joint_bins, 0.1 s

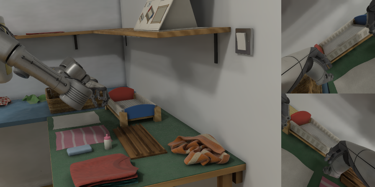R joints 49 14 -77 107 10 -98 91, 534 90 104, 4 0 -100, 100 1 4, 17, tips 16 33 134, 26 67 135, 7 67 135, -11 46 67. L joints 12 58 -40 127 16 -69 62, 533 308 105, 4 -1 -100, -100 0 -4, 19, tips 16 -32 134, 26 -67 136, 7 -67 136, -11 -45 67. Torso joints 766. Base. Camera 253 -1503 517, 30 93 -22, 95 -32 -7

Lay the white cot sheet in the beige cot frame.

124 123 123 130 125 123 132 55 127 125 128 128 130 128 128 131 128 128 128 128 115 133 130 134 123 132 131 61 127 130 128 128 125 128 128 125 128 128 129 129 128 128 128 128
